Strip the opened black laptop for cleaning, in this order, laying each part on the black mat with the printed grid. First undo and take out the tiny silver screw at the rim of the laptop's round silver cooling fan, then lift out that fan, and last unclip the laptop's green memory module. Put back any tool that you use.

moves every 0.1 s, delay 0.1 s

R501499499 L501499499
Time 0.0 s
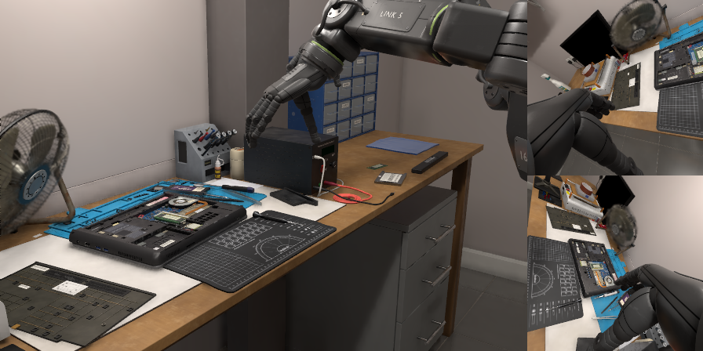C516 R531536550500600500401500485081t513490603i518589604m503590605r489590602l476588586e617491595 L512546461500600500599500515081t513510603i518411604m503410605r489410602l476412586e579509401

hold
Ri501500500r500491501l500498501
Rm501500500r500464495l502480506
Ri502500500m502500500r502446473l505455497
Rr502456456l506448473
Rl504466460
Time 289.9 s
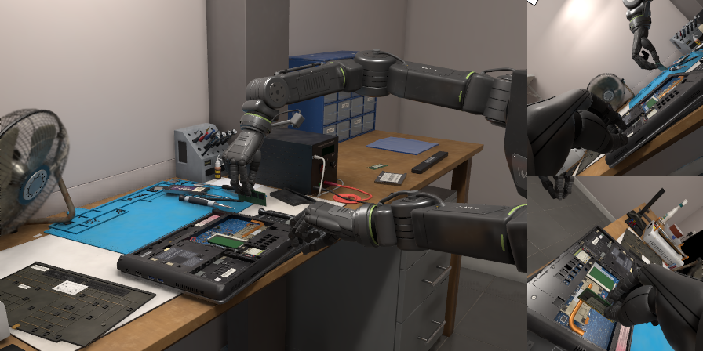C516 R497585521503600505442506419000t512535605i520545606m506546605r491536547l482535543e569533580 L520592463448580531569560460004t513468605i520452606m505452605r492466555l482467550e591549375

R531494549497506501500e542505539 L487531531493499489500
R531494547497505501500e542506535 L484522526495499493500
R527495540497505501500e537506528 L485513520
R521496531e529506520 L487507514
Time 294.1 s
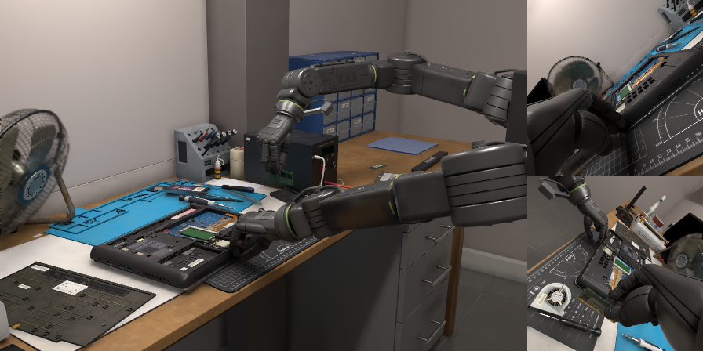C516 R511582545500600499434500425000t512534605i520545606m505546605r491536547l482535543e590536599 L495605487460589523577546456007t513469604i521449607m506450607r492466555l482467550e571549410

L488501492i500501500m500493502
L487500502m500494501
L485501510i500501499
L482502514
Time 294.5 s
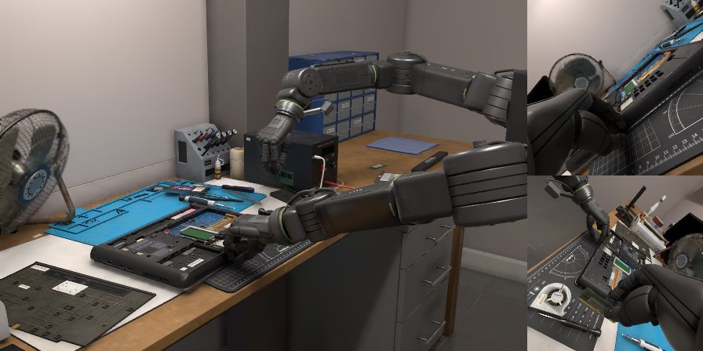C516 R511582545500600500434500425000t512534605i520545606m505546605r491536547l482535543e590536599 L492605484460589523577546456003t513469604i520453606m505453605r492466555l482467550e571548409

Rm500494497 L481503519
L481503522i501495501
L480503523m501488505
L481503522i501493502m501487505
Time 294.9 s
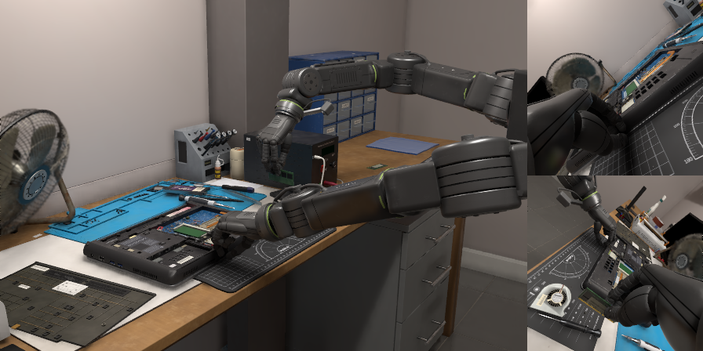C516 R511582545500600500434500425000t512535605i520545606m506546605r491536547l482535543e590536599 L486605488460589523577546456001t513469604i519456604m505455604r492466555l482467550e569549418

R500500500 L484503520m501486506
L488503515i502491503m501485506
L493503510
Li502491503m501484506
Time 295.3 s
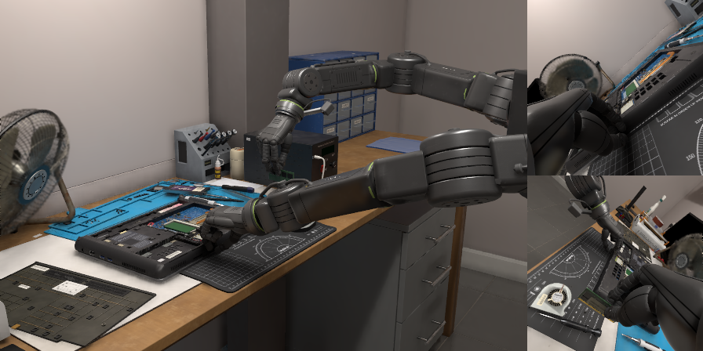C516 R511582545500600500434500425000t512535605i520545606m506546605r491536547l482535543e590536599 L481605494460589523577546456002t513469604i519455604m505455604r492466555l482467550e568549429

Li502492502
R500500500 L500503503m502485505
Li502491502
hold
Le501509501
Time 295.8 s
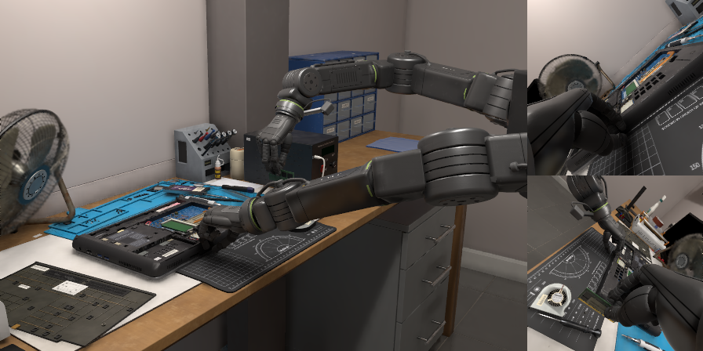C516 R511582545500600500434500425000t512535605i520545606m506546605r491536547l482535543e590536599 L480605494460589522577546456003t513469604i520454605m505453605r492466555l482467550e568549430

Le502515498
Le502523496
Le503525497
Le504527498
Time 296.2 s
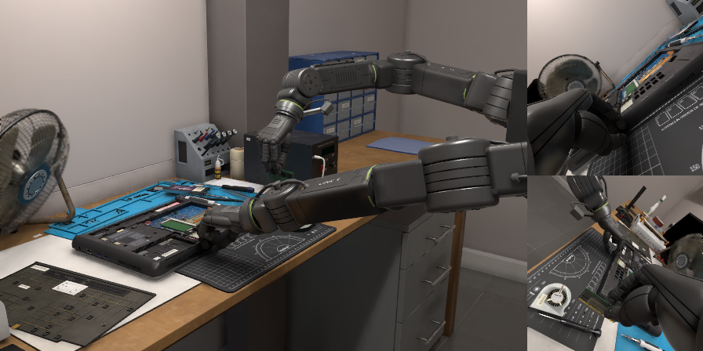C516 R511582545500600500434500425000t512535605i520545606m506546605r491536547l482535543e590536599 L480605495460589522577546456004t513469604i520453605m505452606r492466555l482467550e569553428

Li502492502e505528500
Le506530502
L499504504i502492503e506524507
L495504508e504514517
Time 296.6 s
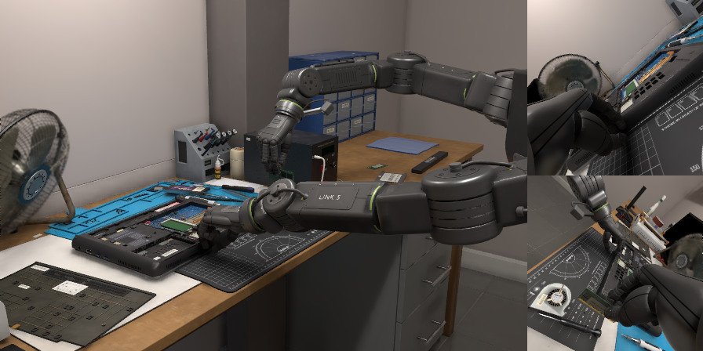C516 R511582545500600500434500425000t512535605i520545606m506546605r491536547l482535543e590536599 L480605495460589522577546456004t513469604i520452605m505452606r492466555l482467550e570561426

L490504513
L486504517
L483502518m501487504
L484502517i502492501
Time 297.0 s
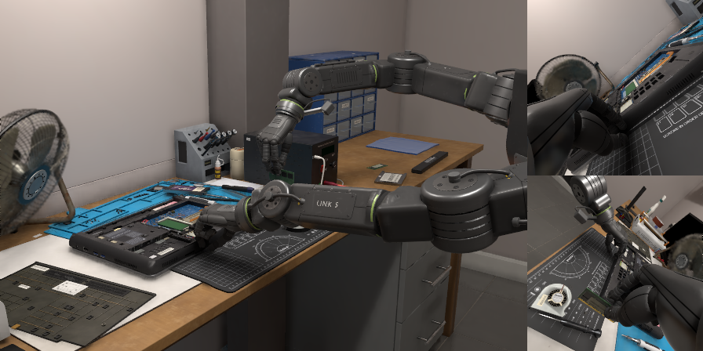C516 R511582545500600500434500425000t512535605i520545606m506546605r491536547l482535543e590536599 L477605497460589523577546456004t513469604i520452606m506452606r492466555l482467550e571564433

L489502514m501488504e512496559
hold
hold
hold
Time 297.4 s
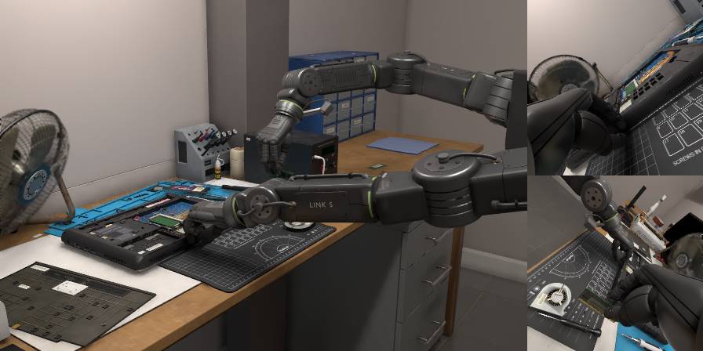C516 R511582545500600500434500425000t512535605i520545606m506546605r491536547l482535543e590536599 L472605501460589523577546456004t513469604i520452606m505452606r492466555l482467550e573562450

Li501493501
Rt503513495m499494497 Lm501489503
L502502502
L504497500i501493502
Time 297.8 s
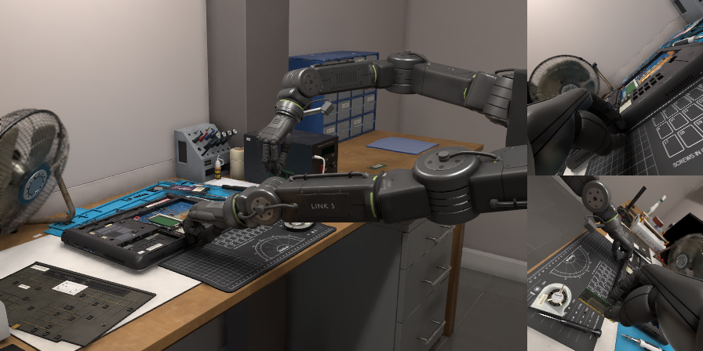C516 R511582545500600500434500425000t512534605i520545606m506546605r491536547l482535543e590536599 L472605501460589523577546456004t513469604i520452605m505452606r492466555l482467550e574562451

L510499496e489497459
R499501496502500499500 L516497489e486497442
R496504486506499496500 L524489477m501491503e490496427
R492509475511498492500 L530477466i500501500m500497501
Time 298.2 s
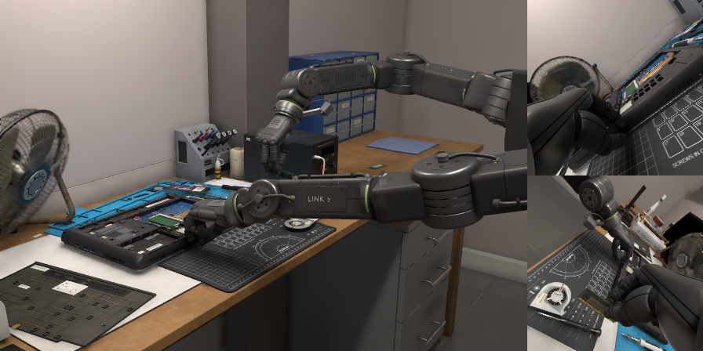C516 R511583545501600500434500425000t513534605i520545606m505546605r491536547l482535543e590536599 L474604501460589522577546456010t513469604i521447607m506446608r492466555l482467550e571561442

R488512468514498489500 L534465458i499506499m499508498
R487514465515498488500 L537464456501499500500m499510497
R487515466515498488500 L540468456501498501500i499505499m499509497
R487515466515497488500 L543474457501497501500i500502499
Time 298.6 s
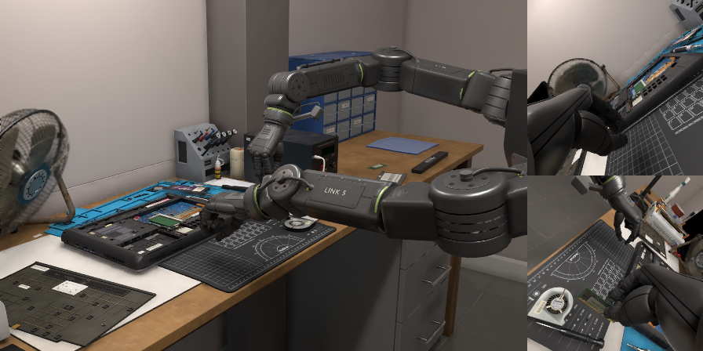C516 R507586537511598514436518425000t513534605i520545606m505546605r491536547l482535543e578532590 L483596489460589522577546456007t513469604i520451606m505448607r492466555l482467550e571560415

R487515466516497488500 L545479457501497502500m500502499
R487516465516497487500 L547483457501496502500e526502444
R487516465516497487500 L548485457501495502500e529500446
R487519465515497488500e467506430 L548486457501495502500
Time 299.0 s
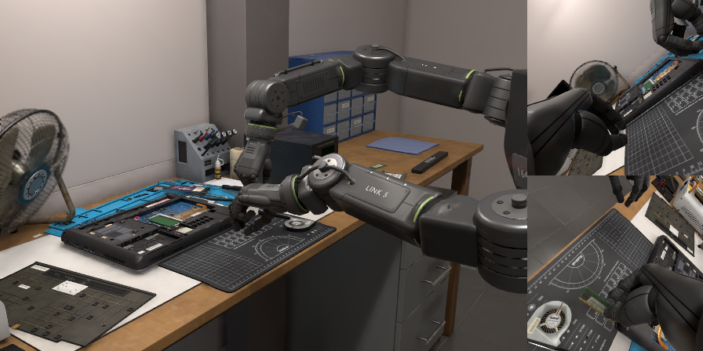C516 R503592526525592531443540428000t513534605i520545606m505546605r491536547l482535543e565531573 L498588476457588522578548460004t513469604i520453605m505453605r492466555l482467550e579561395

R490523469514498490500e474508433 L548486457501495502500
R492527476512498492500e480514440 L548486457501495503500
R496524486508499495500 L548486457501495503500
R498520494505499497500 L549486457501495503500
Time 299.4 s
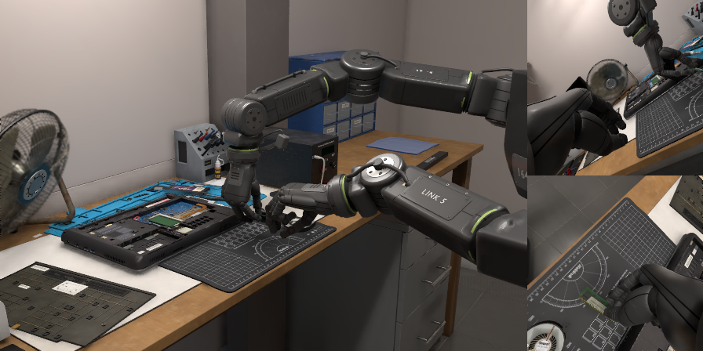C516 R500599516536581546452558435000t513534605i520545606m505546605r491536547l482535543e555533551 L513584462453586520579551466004t513469604i520453605m505453605r492466555l482467550e590561379

R500515499 L548486458501495502500
R501511500 L548485459501495502500
R501506500 L547486459501495502500
Rt501513495 L546487461501495502500
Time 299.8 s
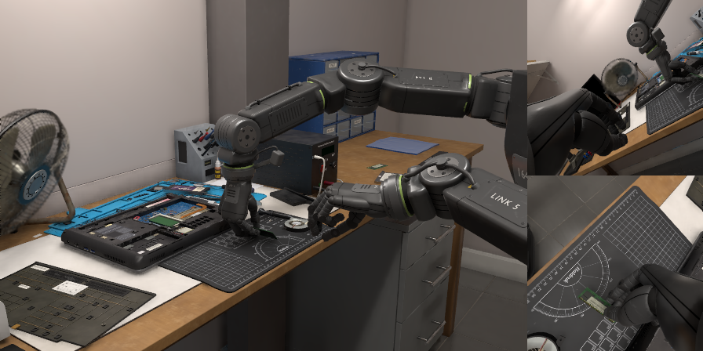C516 R499605515537578550454563437000t513534605i520545606m505546605r491536547l482535543e554537545 L529579448448584518579555471004t513469604i520453605m505453605r492466555l482467550e605560366

L539489466501495502500
L530491474
L518494485500498501500
hold
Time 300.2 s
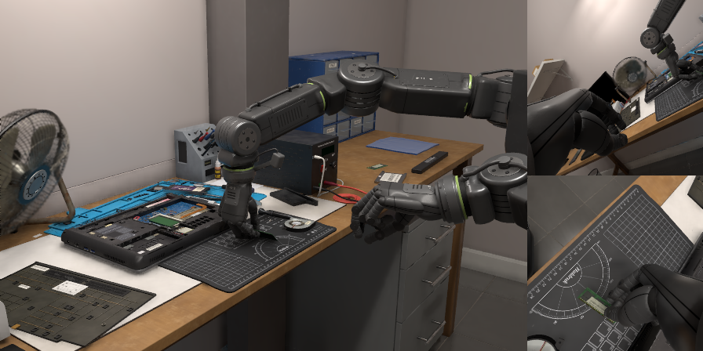C516 R499605515537578550454563437000t512534605i520545605m505546605r491536547l482535543e554537545 L542575436445582517578557476004t513469604i520453605m505453605r492466555l482467550e622556357

hold
hold
hold
hold
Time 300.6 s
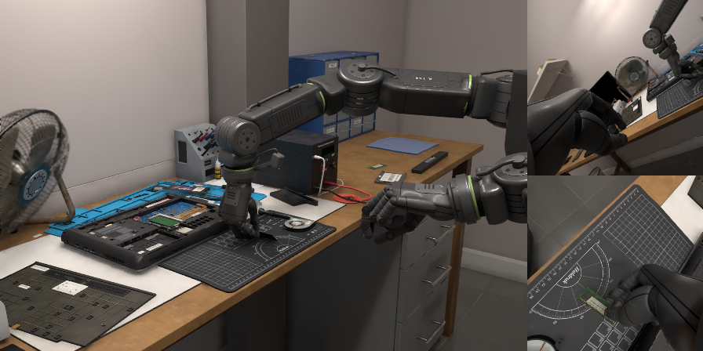C516 R499605515537578550454563437000t512534605i520545605m505546605r491536547l482535543e554537545 L544574434445582516578557477004t513469604i520453605m505453605r492466555l482467550e625555356

hold
L501500502
hold
hold
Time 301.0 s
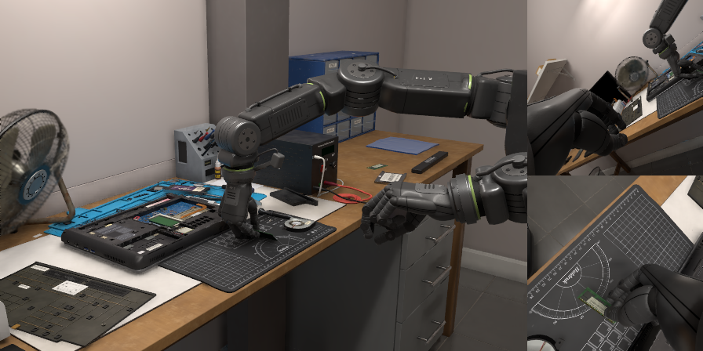C516 R499605515537578550454563437000t512534605i520545605m505546605r491536547l482535543e554537545 L544574435445582516579557477004t513469604i520453605m505453605r492466555l482467550e624555356

hold
Rt502512496m499495498
R501500501499500501500t501505498i500497499m500498499
R501500501497500502500t500499500i500501500m501500500
R501500501496500503500t500499500m500501500
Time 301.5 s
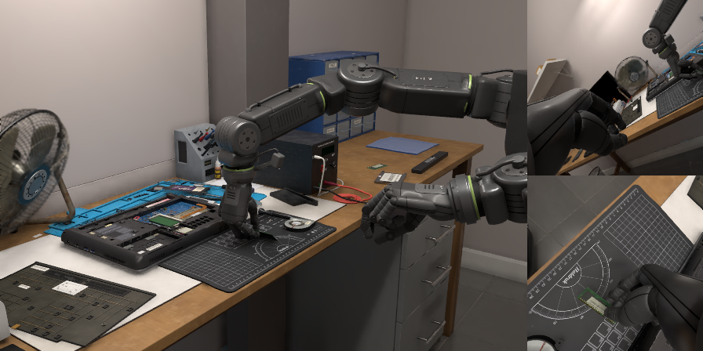C516 R499605515537578550454562437000t512534605i520545606m505546605r491536547l482535543e554537545 L544575435445582516579557477004t513469604i520453605m505453605r492466555l482467550e624555356

R501499501494500505500t500499500i500502500m500502500
R501499501492500506500t500498500i500502500m500503500
R500499500490500508500t500496500i500504500m500504500
R500499499489500508500t500493500i500505500m500506500r500500503l500500502
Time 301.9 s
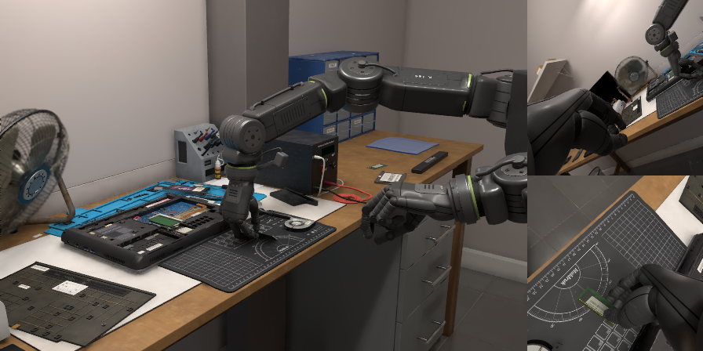C516 R499606515533584544451555433004t512532605i520548606m506549605r491536547l482535543e555537550 L544575435445582516579557477004t513469604i520453605m505453605r492466555l482467550e624555356

R499499497489501508500t500495500m500503500r500499503l500499503
R498499496489500508500r500500504l500500504
R497499495489500508500t501499500r500500503l500499503 L501499500
R496499495489500508500r500500503l500500502
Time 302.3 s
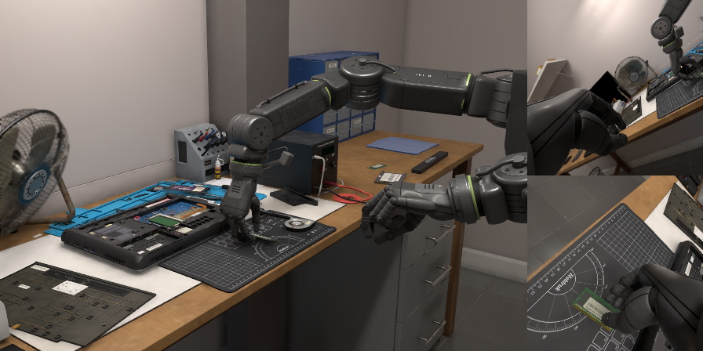C516 R498606513525591533446541427013t512526605i520552606m506553605r491535551l482534546e557536557 L544574435445582516579557477004t513469604i520453605m505453605r492466555l482467550e624555356

R497498495490500508500
R497496496491500507500r500500502l500500501e505499511
R499496497493500505500l500500501
Rr500500501
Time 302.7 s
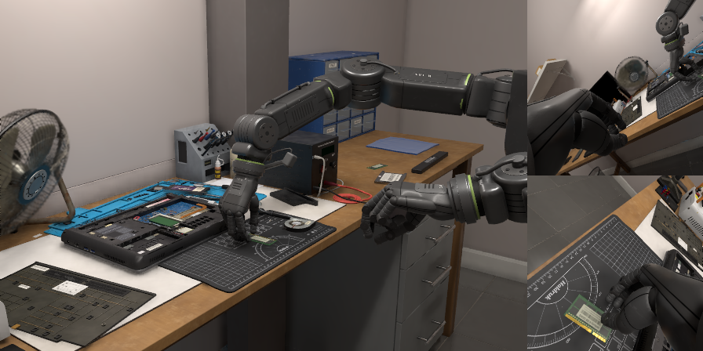C516 R496605511517596523443528423014t513526605i520552606m506553605r491535554l481534548e558537562 L544574435445582516579557476004t513469604i520453605m505453605r492466555l482467550e624555356

Rl501500501
Rr500499501
hold
Rl500499501
hold
hold
R501499501
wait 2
R502481502496500503500t500495500i500505500m500505500 Lt500506500i500493500m500493500
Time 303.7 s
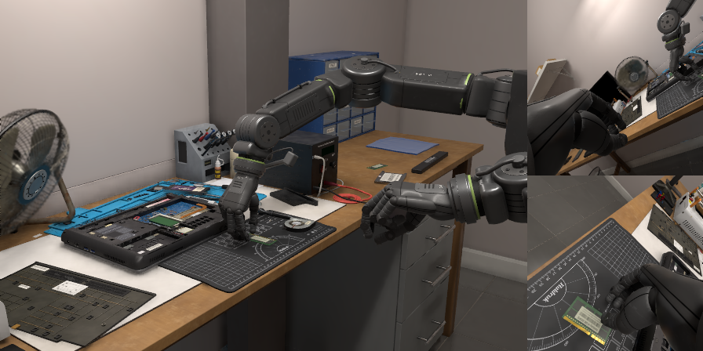C516 R496605511515597521443526422014t513526605i520552606m506553605r491534555l482533550e559537563 L544574435445582516579557477004t513469604i520453605m505453605r492466555l482467550e624555356

R503463504492500506500t500489500i500511500m500511500 Lt500512500i500488500m500488500
R510453512490501508500t500485500i500515500m500515500 Lt500517500i500483500m500483500
R517453522491502507500t500482500i500517500m500517500 Lt500519500i500482500m500482500
R524459532493503506500t500482499i500518499m500518500e532486544 Lt500519500i500482500m500482500
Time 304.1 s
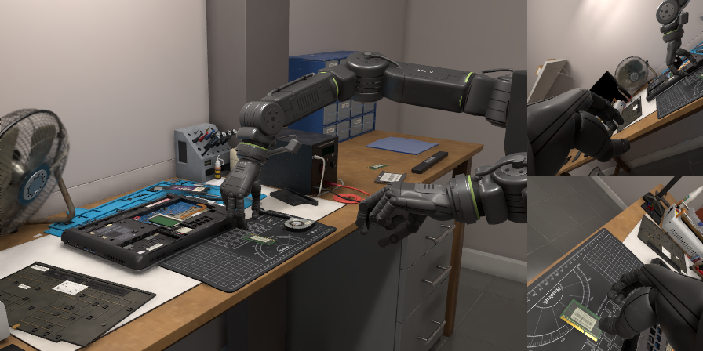C516 R497596512510598514441518421032t513517605i520562606m506562605r491534555l482533550e562534569 L544574435445582516579557477025t513479604i520442605m505442605r492466555l482467550e624555356

R528464538494503504500t500481499i500518499m500518500e537489545 Lt500519500i500482500m500482500
R531468540495503503500t500483499i500516499m500517500 Lt500518500i500482500m500482500
R532469540495504503500 Lt500514499i500486499m500486500
R531470540496504503500
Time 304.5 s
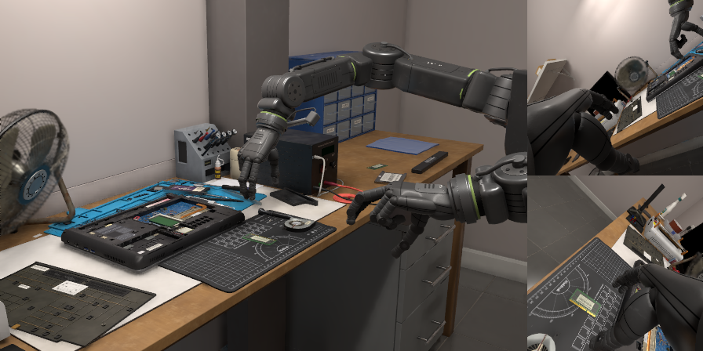C516 R504584523504600506438508422077t513495604i520585605m506584605r491534555l482533550e574529585 L544574435445582516578557476071t513502605i520418606m505419606r492466555l482467550e625555356

R530471539496504503500i500501500
R526475534497503502500
R521480527497502501500 Lm500499500
R514488517
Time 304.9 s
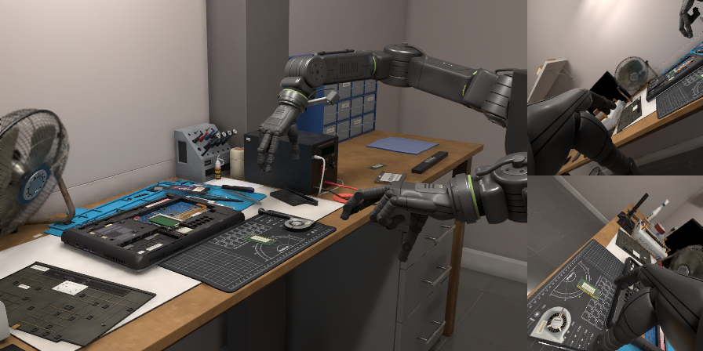C516 R515573537500600501434501425081t513490603i520589604m506590605r491534555l482533550e590532599 L544574435445582516578557476081t513510603i520412605m505411605r492466555l482467550e624555356

hold
R503498503500500500500
hold
R501499500
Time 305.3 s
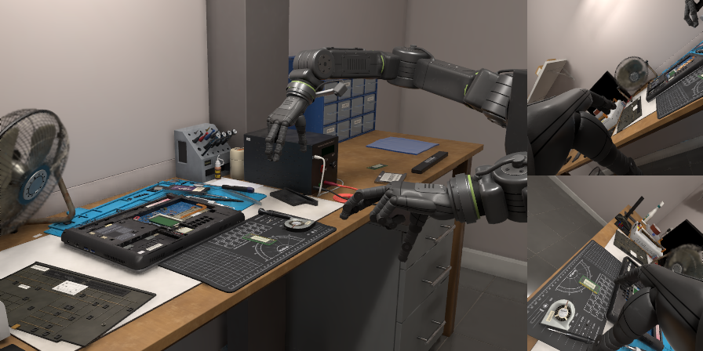C516 R517571540500600499434500425081t513490603i520589604m506590605r491534555l482533550e592532600 L544574435445582516579557476081t513510603i520412605m505410605r492466555l482467550e624555356

hold
hold
hold
hold
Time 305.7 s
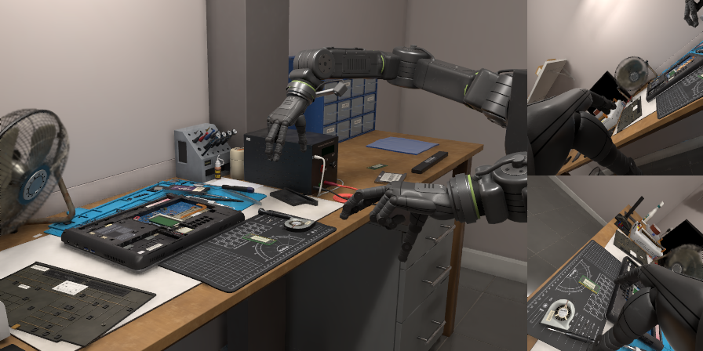C516 R517571540500600500434500425081t513490603i520589604m506590605r491534555l482533550e592532600 L544574435445582516579557476081t513510603i520412605m505410605r492466555l482467550e624555356

R501499500
hold
hold
hold
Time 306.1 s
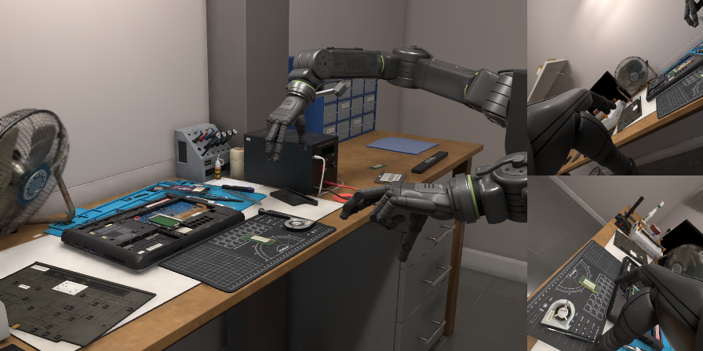C516 R517571540500600500434500425081t513490603i520589604m506590605r491534555l482533550e592532600 L544574435445582516579557476081t513510603i520412605m505410605r492466555l482467550e624555356

done
